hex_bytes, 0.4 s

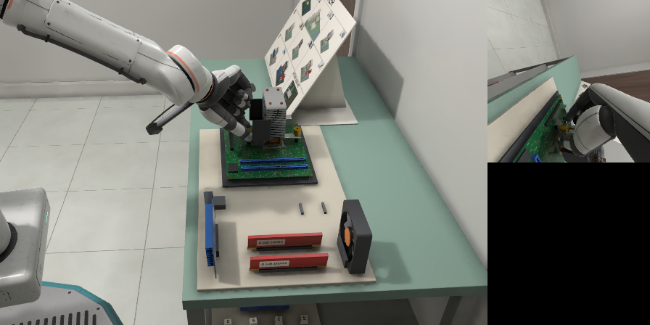R 6 577 936, 62 77 14, -18 -3 98, 14, tips 22 42 177, 22 92 178, 9 62 106, -15 57 94, -30 55 85. Base. Camera 644, 0 58 81, 100 0 0

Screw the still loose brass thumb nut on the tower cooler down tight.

7FC7F780E73E85870BF838038448008037B4801800800800800800800800800800800800800
